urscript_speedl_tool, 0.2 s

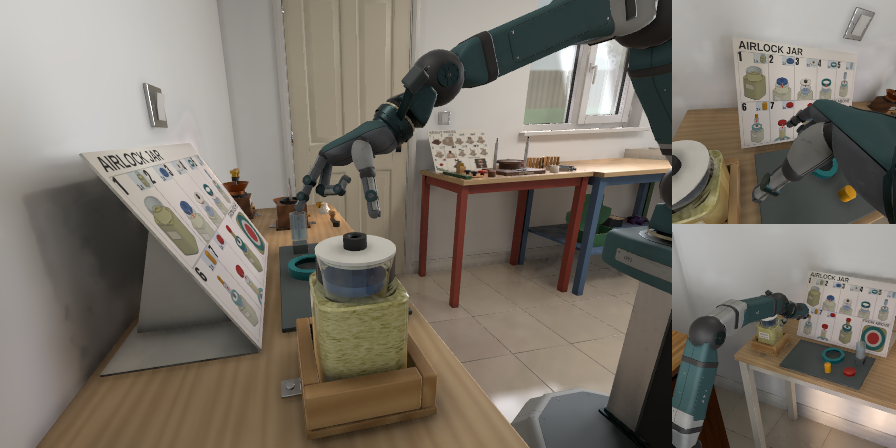R -6 101 433, -22 86 -46, -90 0 43, 71, tips 15 -12 123, 15 105 124, 6 43 74. Camera 267, -1 28 96, 100 4 0

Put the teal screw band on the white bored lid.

speedl(in_tool([-0.188, 0.120, 0.000, -0.18, 0.00, 0.27]), a=5)
rq_move(65)
set_thumb([0.000, 0.000, 0.000])
set_index([0.000, 0.000, 0.000])
set_middle([0.000, 0.000, 0.000])
